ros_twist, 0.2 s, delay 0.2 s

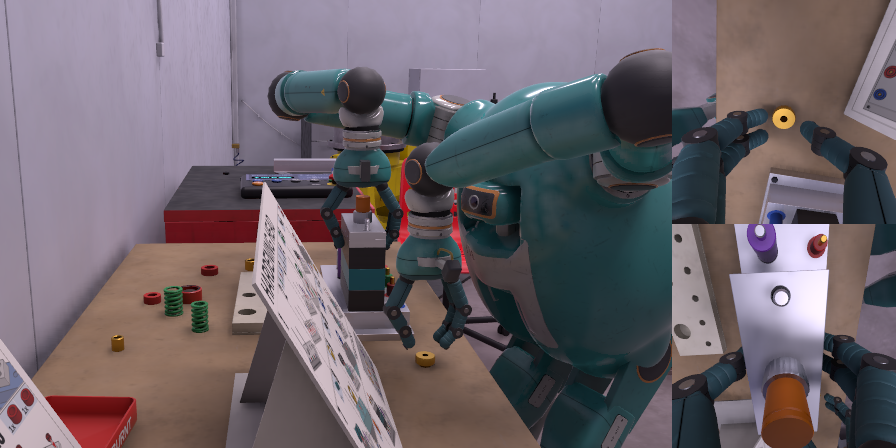R 382 -14 139, -3 -1 -100, -94 33 3, 56, tips 0 -37 145, 12 36 147, -12 36 147. L 378 182 44, -1 0 -100, 98 -19 -1, 31, tips 0 25 145, 12 -24 146, -12 -23 146. Base. Camera 876 960 414, -41 -89 -22, -91 41 1

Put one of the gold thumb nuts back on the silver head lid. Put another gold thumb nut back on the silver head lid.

right_twist: {linear: {x: 0.000, y: -0.001, z: 0.189}, angular: {x: 0.00, y: 0.00, z: 0.00}}
right_gripper: {position: 0.067}
right_thumb: {thumb_x: 0.000, thumb_y: 0.000, thumb_z: 0.000}
right_index: {index_x: 0.000, index_y: 0.000, index_z: 0.000}
right_middle: {middle_x: 0.000, middle_y: 0.000, middle_z: 0.000}
left_twist: {linear: {x: 0.000, y: 0.000, z: 0.000}, angular: {x: 0.00, y: 0.00, z: 0.00}}
left_gripper: {position: 0.032}
left_thumb: {thumb_x: 0.000, thumb_y: 0.000, thumb_z: 0.000}
left_index: {index_x: 0.000, index_y: 0.000, index_z: 0.000}
left_middle: {middle_x: 0.000, middle_y: 0.000, middle_z: 0.000}
cmd_vel: {linear: {x: 0.000, y: 0.000}, angular: {z: 0.00}}
